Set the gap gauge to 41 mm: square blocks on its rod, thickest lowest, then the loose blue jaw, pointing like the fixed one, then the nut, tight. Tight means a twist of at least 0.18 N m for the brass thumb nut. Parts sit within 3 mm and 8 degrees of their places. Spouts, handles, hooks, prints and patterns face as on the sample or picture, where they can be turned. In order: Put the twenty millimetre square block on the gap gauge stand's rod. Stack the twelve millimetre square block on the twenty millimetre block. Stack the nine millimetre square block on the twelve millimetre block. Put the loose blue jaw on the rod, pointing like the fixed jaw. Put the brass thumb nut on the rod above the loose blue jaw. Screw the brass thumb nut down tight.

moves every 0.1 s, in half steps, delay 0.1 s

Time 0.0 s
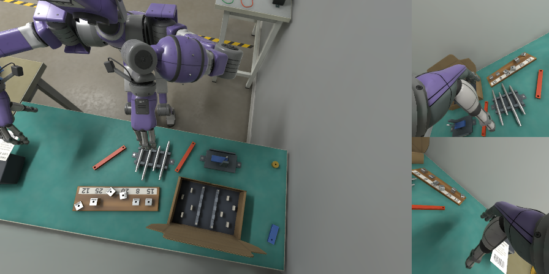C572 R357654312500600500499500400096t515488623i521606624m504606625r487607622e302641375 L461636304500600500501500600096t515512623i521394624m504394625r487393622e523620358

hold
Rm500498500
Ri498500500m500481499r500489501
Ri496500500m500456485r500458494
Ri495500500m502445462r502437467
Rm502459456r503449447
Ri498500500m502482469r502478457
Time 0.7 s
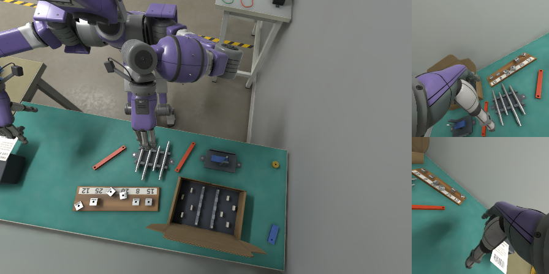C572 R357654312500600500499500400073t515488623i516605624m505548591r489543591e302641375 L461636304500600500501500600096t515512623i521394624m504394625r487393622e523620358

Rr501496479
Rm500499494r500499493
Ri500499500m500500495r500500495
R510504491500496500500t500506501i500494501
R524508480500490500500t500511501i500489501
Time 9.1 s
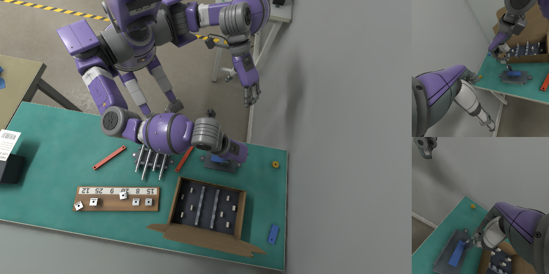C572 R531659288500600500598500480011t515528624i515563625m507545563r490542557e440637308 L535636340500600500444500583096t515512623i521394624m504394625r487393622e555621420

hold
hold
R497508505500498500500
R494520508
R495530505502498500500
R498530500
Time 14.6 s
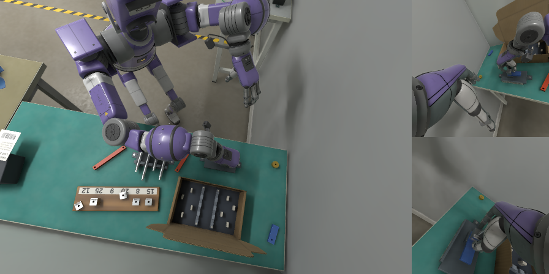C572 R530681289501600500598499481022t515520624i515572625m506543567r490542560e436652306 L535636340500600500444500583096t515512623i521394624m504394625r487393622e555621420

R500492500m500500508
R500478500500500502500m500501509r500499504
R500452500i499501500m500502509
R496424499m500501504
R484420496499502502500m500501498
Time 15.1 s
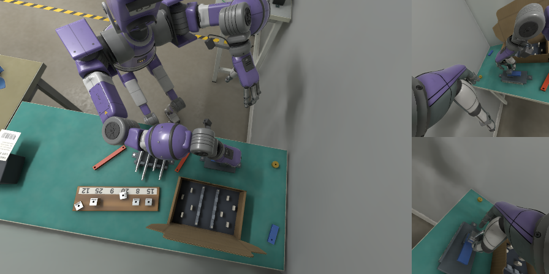C572 R530672289500600500598500481024t515520624i515573625m506544580r490540566e437647306 L535636340500600500444500583096t515512623i521394624m504394625r487393622e555621420

R471438491499508502500
R449464484500518500500m500500497
R426486477500526500500m500499498
R408502470500532500500m500499498e412510469
R399512468502534500500e404512472
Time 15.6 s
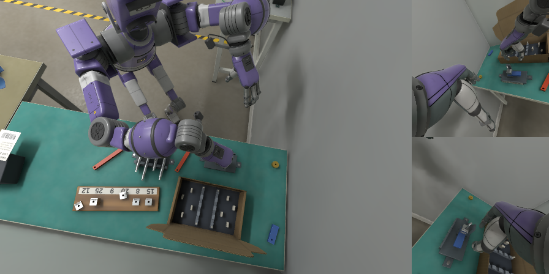C572 R515663285500600499593500464024t515520624i515573625m506544575r490540566e424645301 L535636340500600500444500583096t515512623i521394624m504394625r487393622e555621420

R395518467502536501500
R393518467500536502500
R393516467500534502500
R393516467500534500500
R393516467500534500500
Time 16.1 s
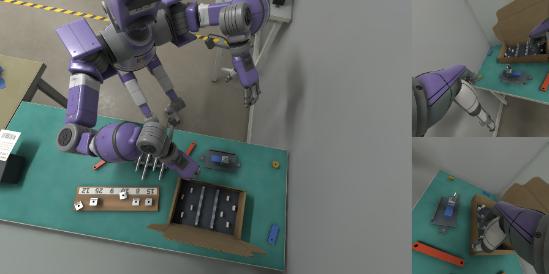C572 R487668276500600500578500437024t515520624i515573625m506543574r490540566e399649298 L535636340500600500444500583096t515512623i521394624m504394625r487393622e555620420

R390516466500536502500e409502508
R392516465502536501500e413498514
R395516467500536502500e416500519
R395516467500536502500e419500522
R393516467500536502500
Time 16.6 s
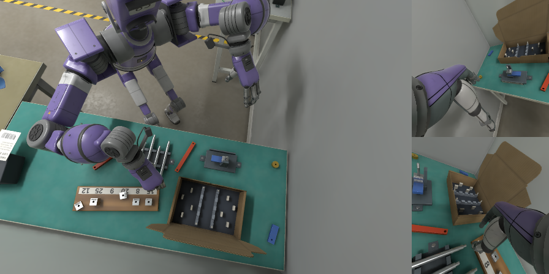C572 R462671268500600500556500417024t515520624i515573625m506543574r490540566e381650301 L535636340500600500444500583096t515512623i521394624m504394625r487393622e555620420

R393516467500534500500
R395516467500534500500
R402516469500534500500
R415516474500530502500
R435520479500522502500
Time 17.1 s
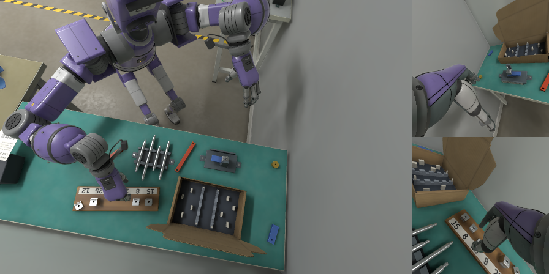C572 R433676260500600500526500403024t515520624i515573625m506543574r490540566e359649310 L535636340500600500444500583096t515512623i521394624m504394625r487393622e555621420

R457528486500514500500
R478538493
R491544498
R498536500500500502500
R500518500
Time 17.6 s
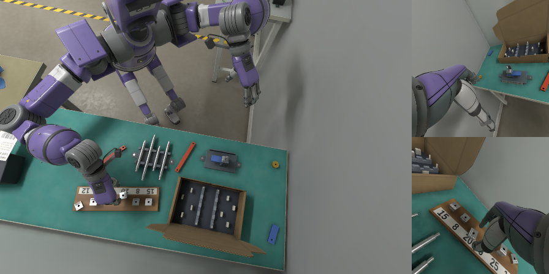C572 R427685258500600501520501402024t515520624i515573625m506543574r490540566e355650313 L535636340500600500444500583096t515512623i521394624m504394625r487393622e555621420

hold
hold
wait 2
R503502495
R504506493
R506508492
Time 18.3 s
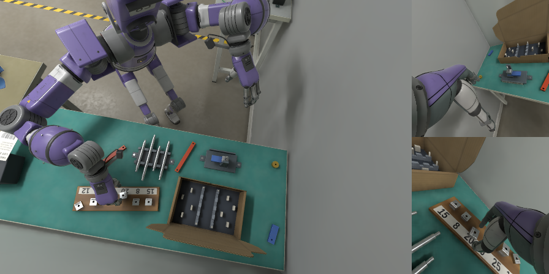C572 R428686257500600501520501402024t515520624i515573625m506543574r490540566e355650313 L535636340500600500444500583096t515512623i521394624m504394625r487393622e555621420

R506508492498500499500
R506506492
R504508493
R503510495
R501512498e500496500
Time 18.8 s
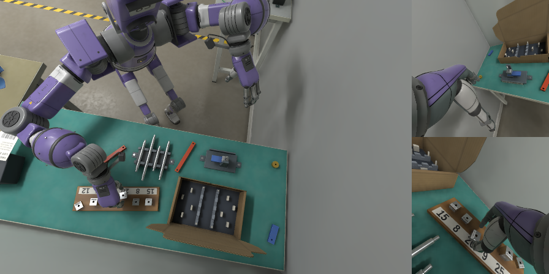C572 R429688255500600500520500402024t515520624i515573625m506543574r490540566e356652312 L535636340500600500444500583096t515512623i521394624m504394625r487393622e555621420

R500512500
R500510500
R500512500
R500510500
R500512500
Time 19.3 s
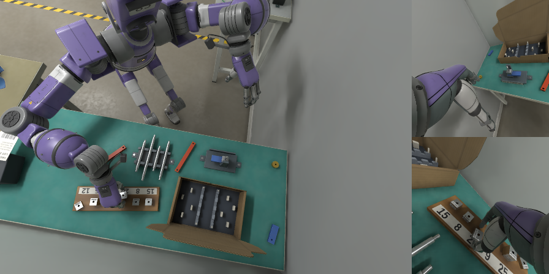C572 R429691255500600500520500402024t515520624i515573625m506543574r490540566e356651313 L535636340500600500444500583096t515512623i521394624m504394625r487393622e555621420

R500512500
R500512500
R500500500
Rt501501500i501500500
hold
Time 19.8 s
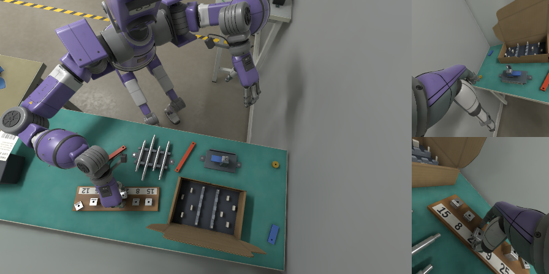C572 R429692255500600500520500402023t515520624i515573625m506543574r490540566e356652313 L535636340500600500444500583096t515512623i521394624m504394625r487393622e555621420

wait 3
Rt500504500i500495500
hold
Rt500504500
Rt500504500i500495500
Ri500495500
